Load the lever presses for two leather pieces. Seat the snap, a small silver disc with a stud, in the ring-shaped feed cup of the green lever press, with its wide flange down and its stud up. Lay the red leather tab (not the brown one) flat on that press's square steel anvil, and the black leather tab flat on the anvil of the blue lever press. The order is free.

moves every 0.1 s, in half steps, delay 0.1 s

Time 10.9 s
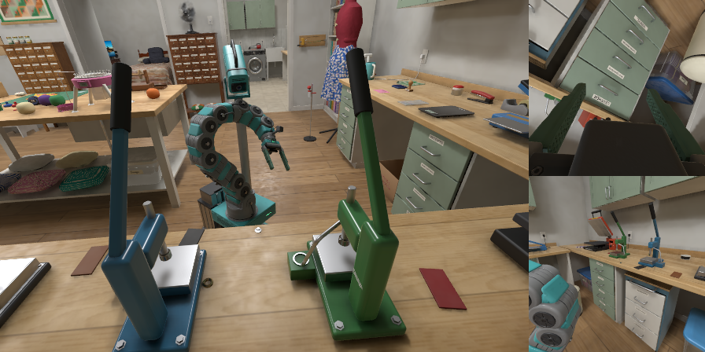C530 R512630487527552419579537550080e444574516

hold
R500494500
R500482500e500482500
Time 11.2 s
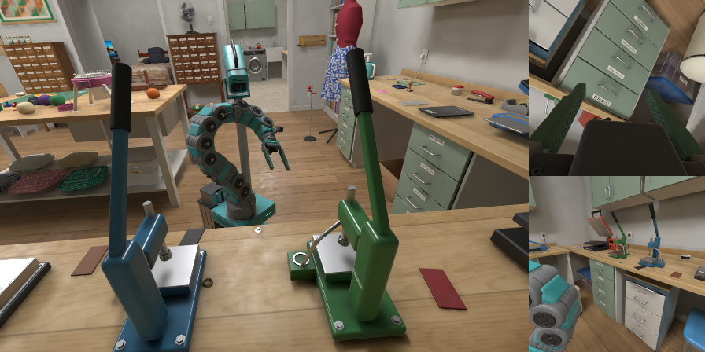C530 R512629487527552419579537550080e444573516

R500468498e500466500
R500456498e500458500
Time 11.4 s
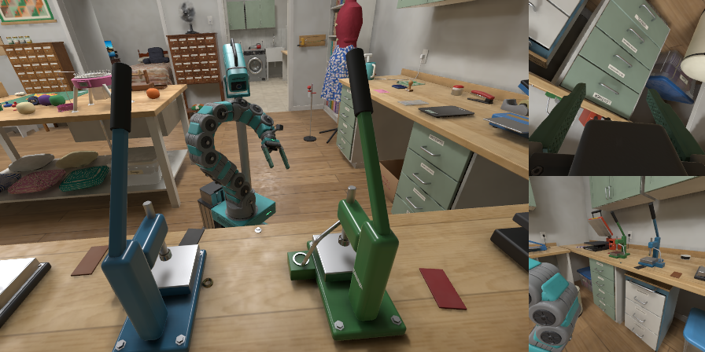C530 R512627487527552419579537550080e444572516

R500450500e500458498
R502452500e500458498
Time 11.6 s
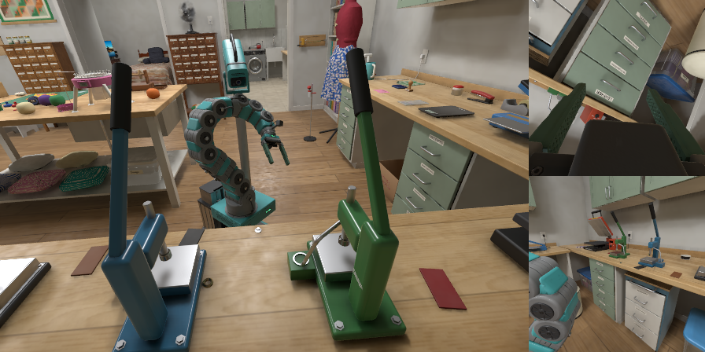C530 R512620487527552419579537550080e444565515

R502458498e500460500
R500464498e500462502
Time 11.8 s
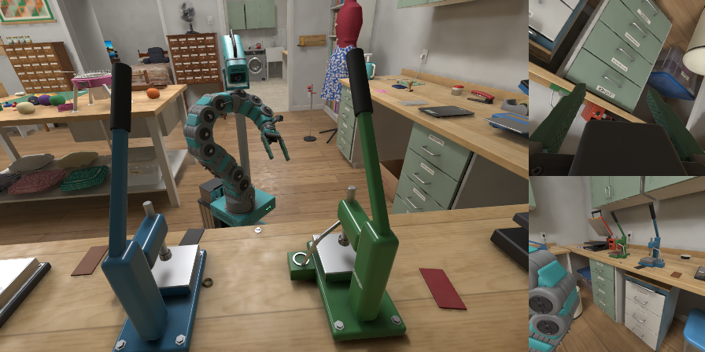C530 R512615487527552419579537550080e444560515

R500464500e500462502
R500462500e500460500
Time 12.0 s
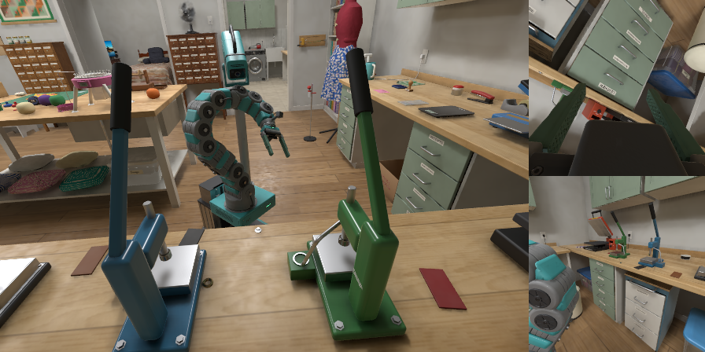C530 R512611487527552419579537550080e444556515

R500468498e500460502
R500482498e501472504
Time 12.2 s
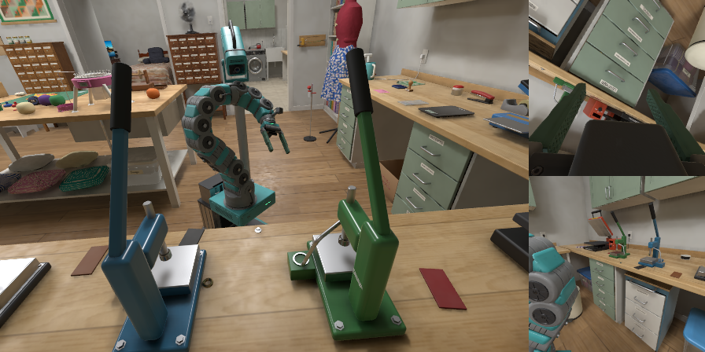C530 R512608487527552419579537550080e444554515

hold
hold
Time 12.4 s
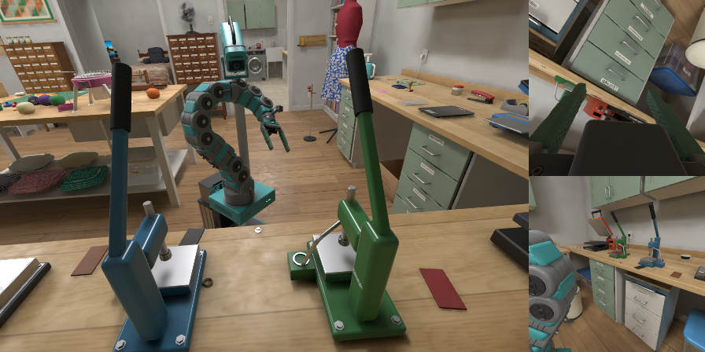C530 R512607487527552419579537550080e444550516

hold
hold
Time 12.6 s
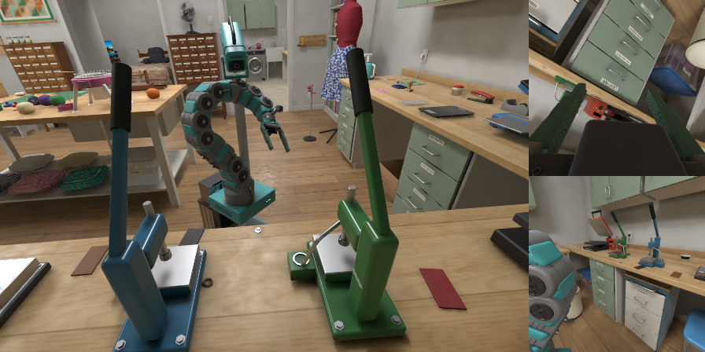C530 R512607487527552419579537550080e444550516

R501498496
R509494477500506498500
R519488457501514496500
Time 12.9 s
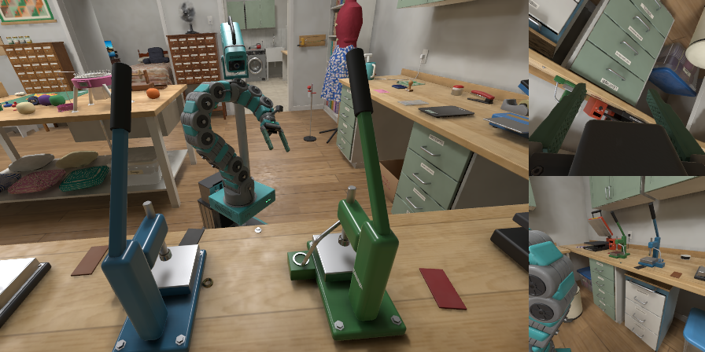C530 R512607486527552419579537549080e445550516

R525486444502516498500e536494483
R528488436504516497500e543494472
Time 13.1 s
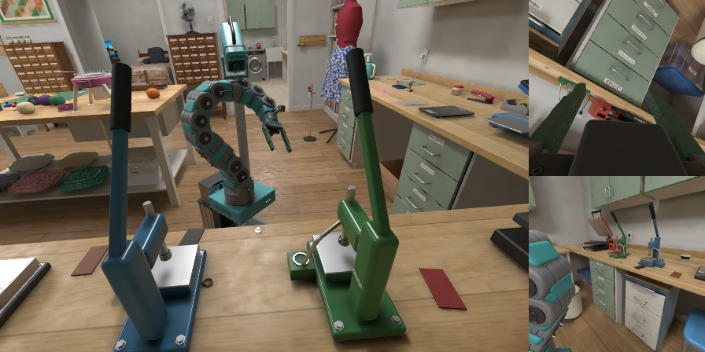C530 R514606482523552418582536545080e446550516

R529490430506518497500e539496477
R530488423506518497500e543496476
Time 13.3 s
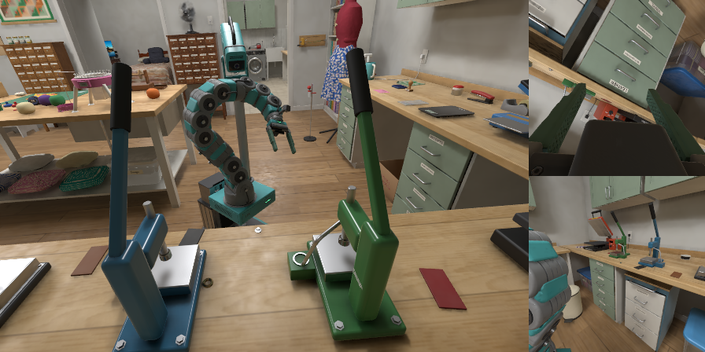C530 R517604476518553417585535540080e451549513

R534488419506516497500
R538490408506516497500
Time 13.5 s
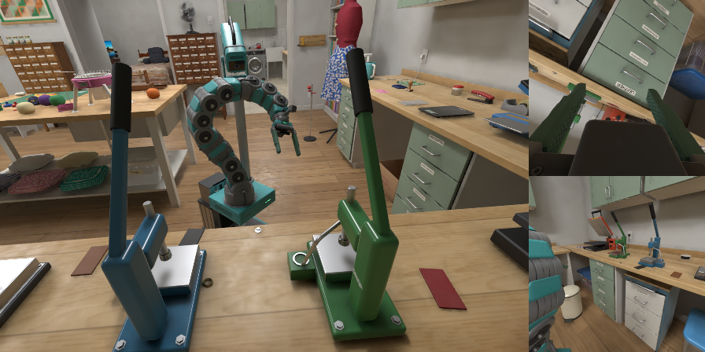C530 R521603467512555417588533535080e456548511

R541490398506516497500
R544490391505514495500
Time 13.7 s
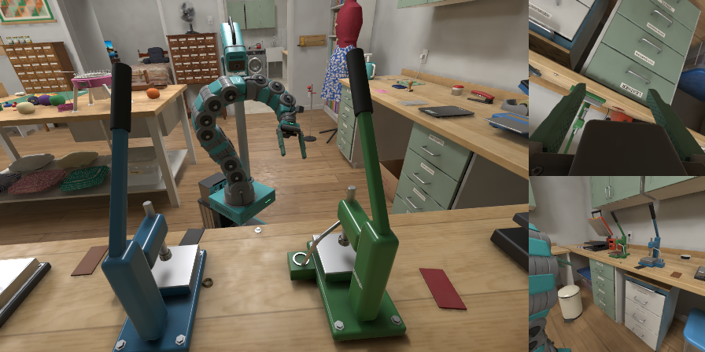C530 R525602458506558418590532529080e463548507

R546490389503510494500e552506449
R548488389501508492500e551510447
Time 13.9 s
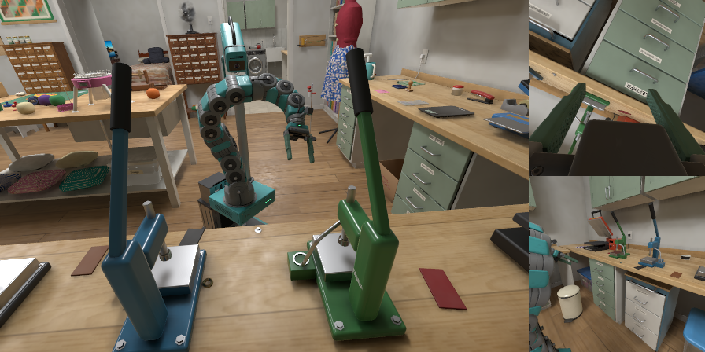C530 R530601446501560420592530524080e470548502

R548488389499506490500e550510453
R548490387497504492500e553512455
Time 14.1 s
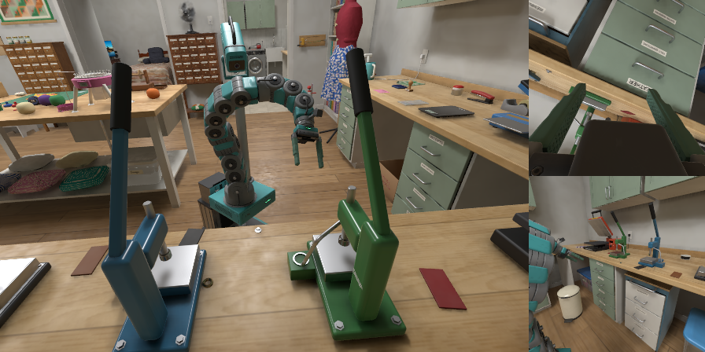C530 R537600430499562421594527520080e479549493

R548488387495502491500e553514455
R550492388493498491500e552518453
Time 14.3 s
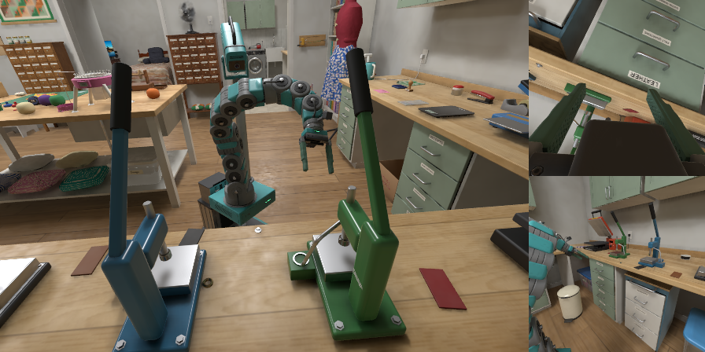C530 R542599418499562421595525518080e486551488

R552492386491496491500e552522453
R550492387491496491500e554526452
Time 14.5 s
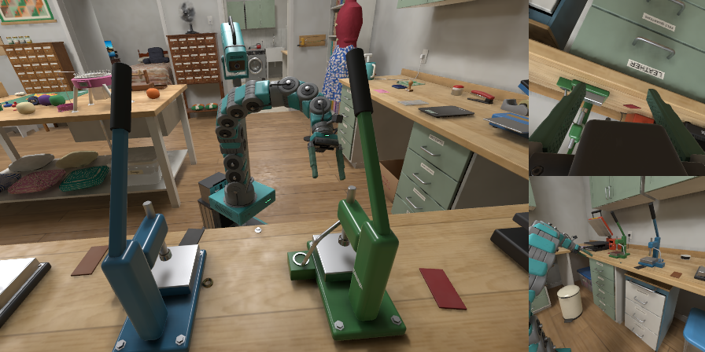C530 R546599409500561421596523518080e489552485

R552494388491496491500e558530452
R548494387491496491500e558534452
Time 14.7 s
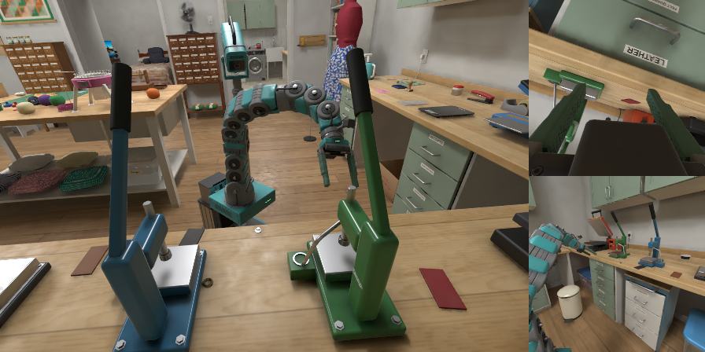C530 R552598396502559420596521518080e496555480

R550496387489494489500e560542452
R545496397487494490500
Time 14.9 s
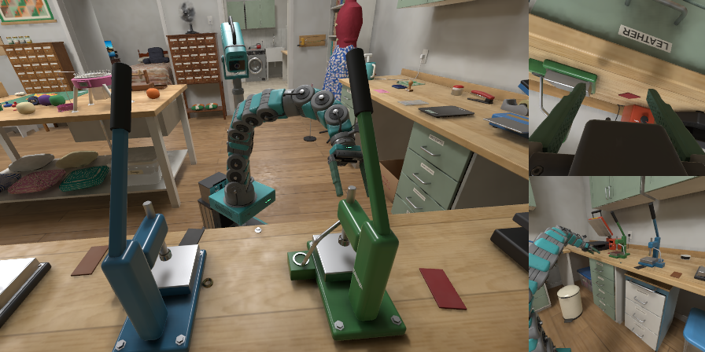C530 R558598383504558419597518518080e504558475

R539498410489494491500
R533496415489494491500
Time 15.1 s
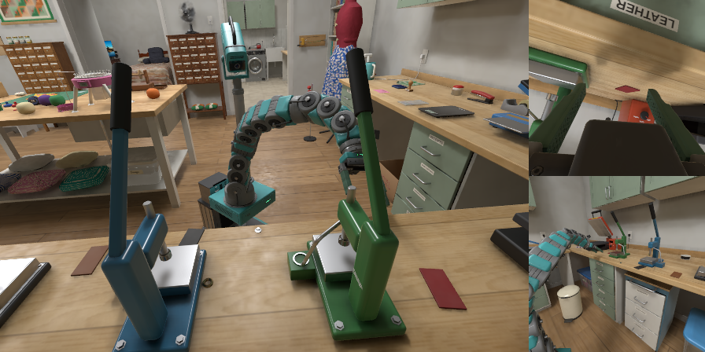C530 R564598369508555417597515520080e515566468

R531498415489496491500e558544462
R533498415489496489500e552540451
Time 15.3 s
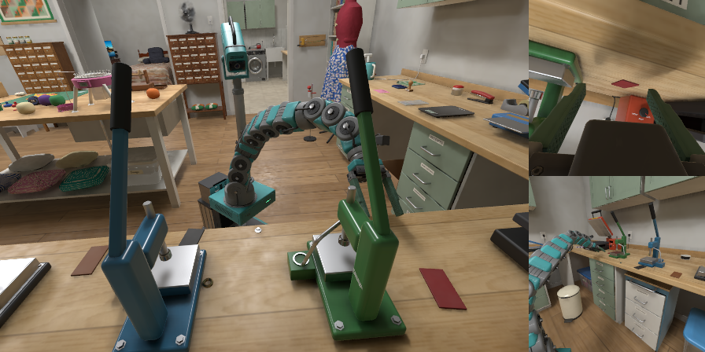C530 R567598360511553416597513521080e522571464

R533500413490494489500e542542440
R531500411490494487500e533548433
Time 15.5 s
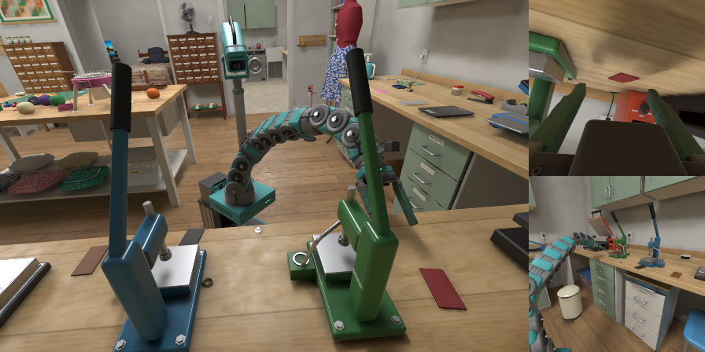C530 R571599351514550415597510522080e527575458

R529502413490496483500e527554428
R523510426492496485500e517554433
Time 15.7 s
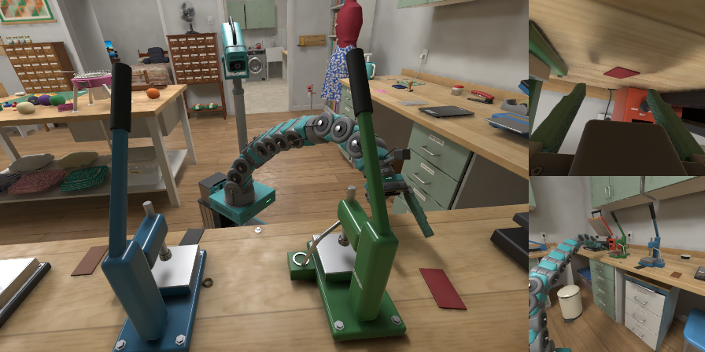C530 R574599344517549414597507523080e529578454

R514514442494498489500e507544445
R506508469
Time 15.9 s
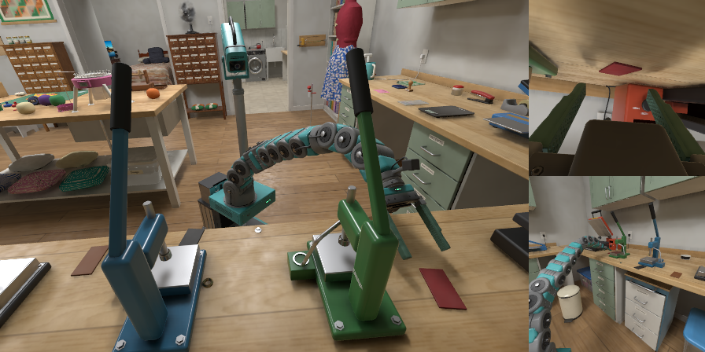C530 R577601334520545413597502523080e532586444

R503502490
hold
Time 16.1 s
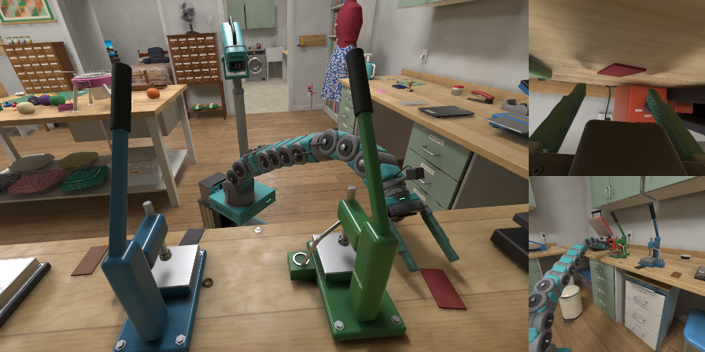C530 R577602331521545413597501523080e532587443

hold
hold
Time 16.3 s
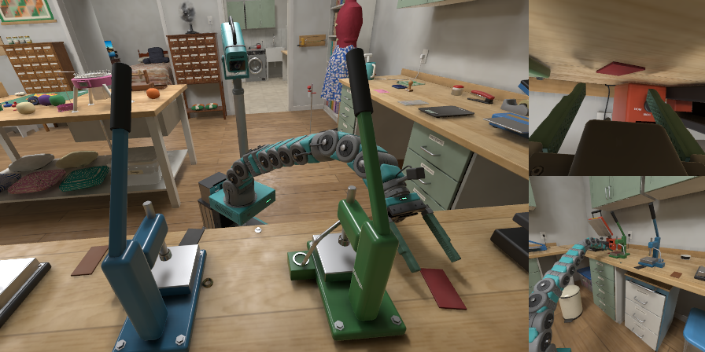C530 R577602331521544413597500524080e531587443

hold
R498498502
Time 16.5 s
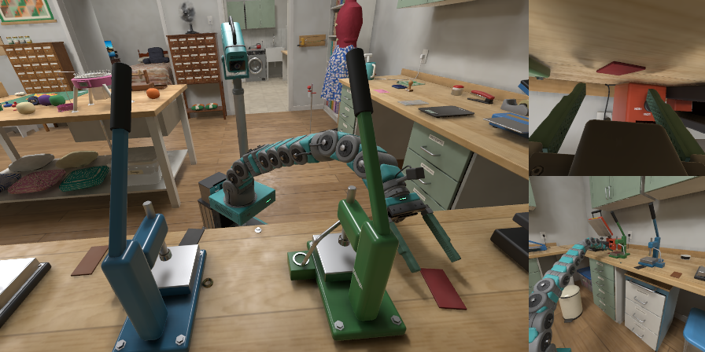C530 R577602331521544413597500524080e531587443

R496496503
hold
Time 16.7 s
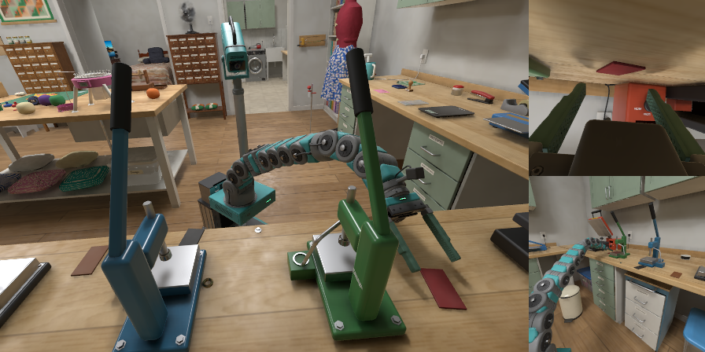C530 R577601331521544413597500524080e531586443

hold
hold
R505514493500498500489
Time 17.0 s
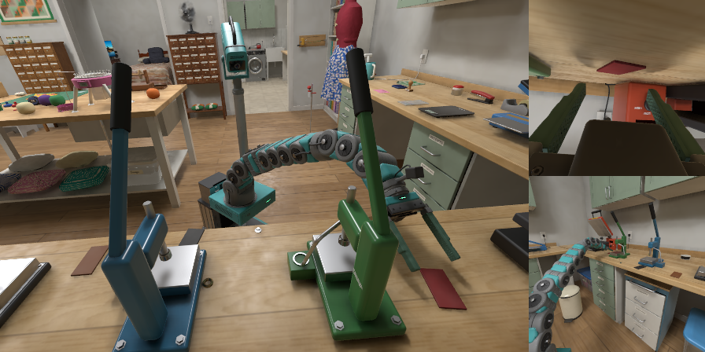C530 R577601331521544413597500524080e531586443

R510526487
R508528487
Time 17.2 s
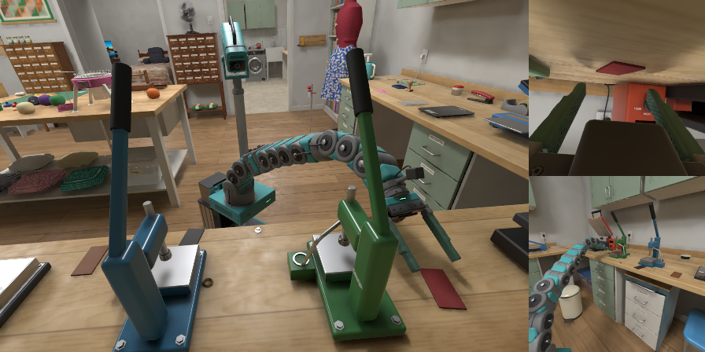C530 R578603331522544413597500524080e531587442

R501520494
R498516500e492494497
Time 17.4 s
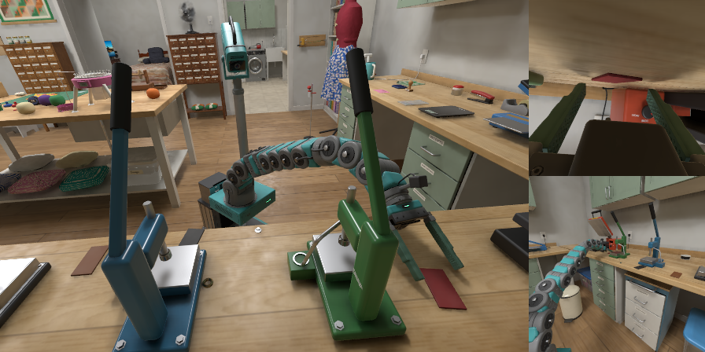C530 R579606329522544413597500525079e532590441

R500512502
R496506501
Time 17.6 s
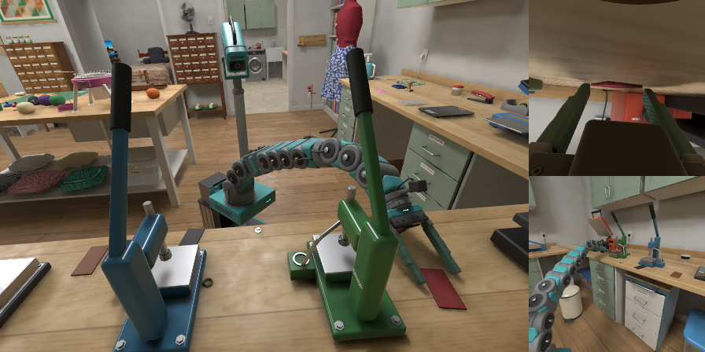C530 R579608329522544413597500524069e531589441

hold
R498504502
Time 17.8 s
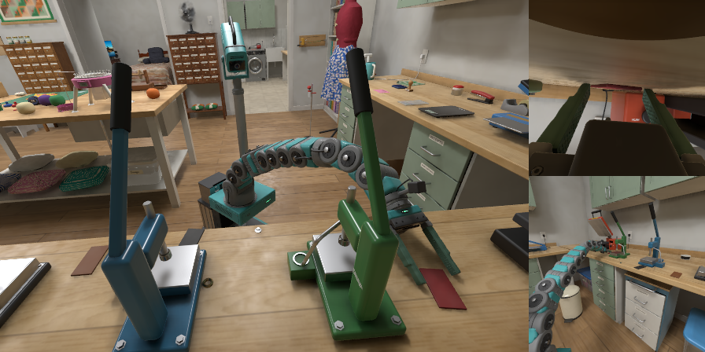C530 R579608329522543413597500525069e531589441

R498504502502500500460
R498504502502500500460
R498504500502500500460
hold
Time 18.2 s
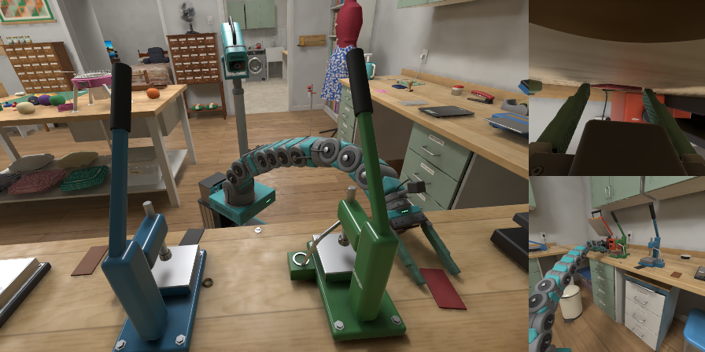C530 R579608329522543413597500525069e531588441

R500504502502500500460
R500504502502500500460
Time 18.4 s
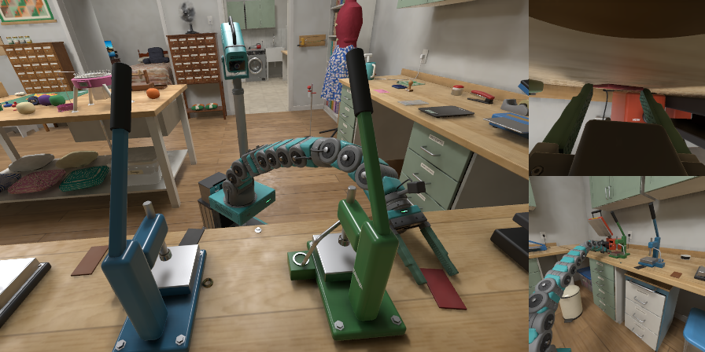C530 R579608329522543413597500524053e531588441

R500504500502498500490
R498504500502498500490
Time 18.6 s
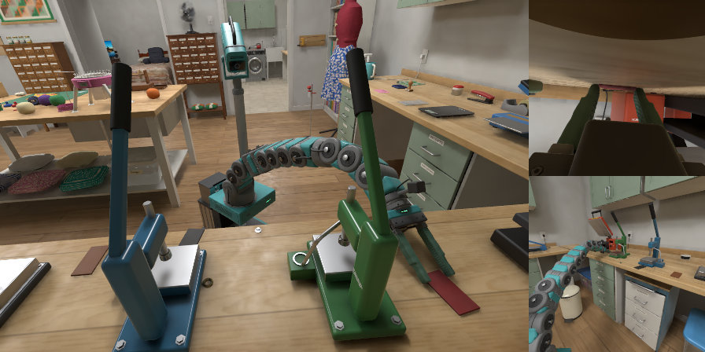C530 R579608329522543413597500524044e531589441

R498502502502500500490
R496490513502500500490
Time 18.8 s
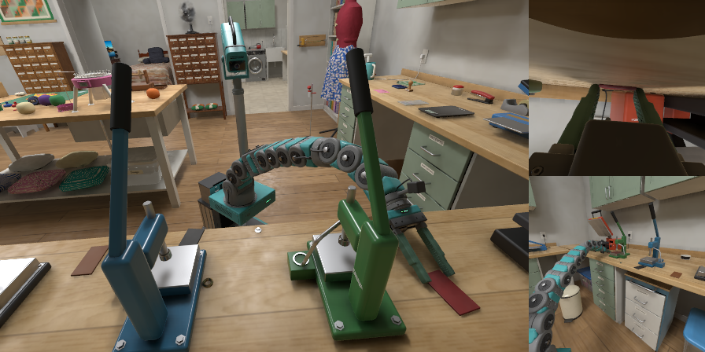C530 R579608329523543413597500525044e531588441

R493474525
R489468540500500500500
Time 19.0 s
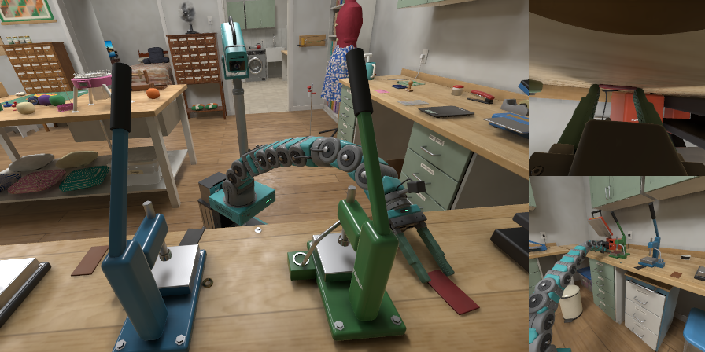C530 R579608330523544413597500525044e530587442

R488474544
R490480530
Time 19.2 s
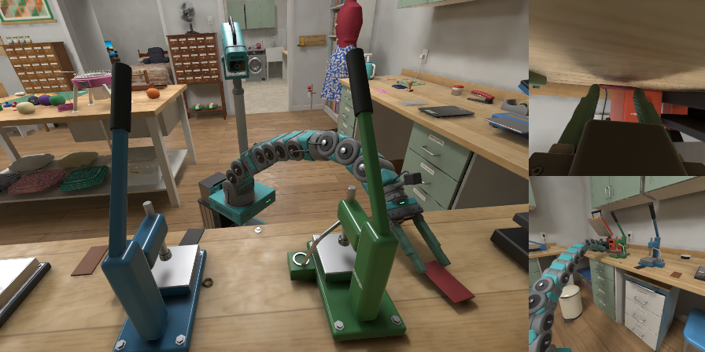C530 R578604335523543413597500525044e526579448

hold
R498500500
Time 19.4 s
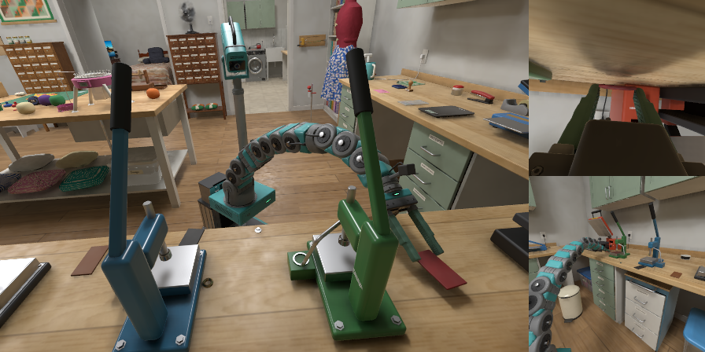C530 R577603338523543413597500525044e526578448

hold
hold
